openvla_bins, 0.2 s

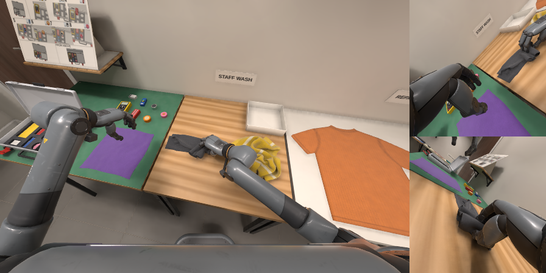R 4 64 726, -31 30 90, -65 -76 3, 7, tips 18 39 121, 25 62 124, 6 63 124, -14 58 121. L -306 -20 595, 4 53 85, -47 76 -45, 44, tips 16 -17 123, 26 -77 125, 6 -77 124, -15 -77 121. Base. Head 0 53. Camera 1436, 0 -61 -80

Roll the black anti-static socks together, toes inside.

128 126 126 125 130 123 0 128 128 128 128 128 128 128 128 128 128 128 128 128 128 128 128 128 128 117 128 128 128 128 128 128 128 128 128 128 128 128 128 128 128 128 128
